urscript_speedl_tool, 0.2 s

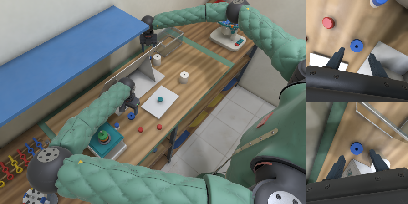R -32 936 1075, 0 100 0, 100 0 1, 64. L -128 941 591, 0 100 0, -88 0 48, 63. Base. Camera 1021, 0 82 57, 100 0 0

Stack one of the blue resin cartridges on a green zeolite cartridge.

speedl(in_tool([-0.003, 0.002, 0.023, 0.00, 0.00, 0.00]), a=5) # right
rq_move(106) # right
speedl(in_tool([0.000, 0.000, 0.000, 0.00, 0.00, 0.00]), a=5) # left
rq_move(108) # left
set_base([0.000, 0.000, 0.00])
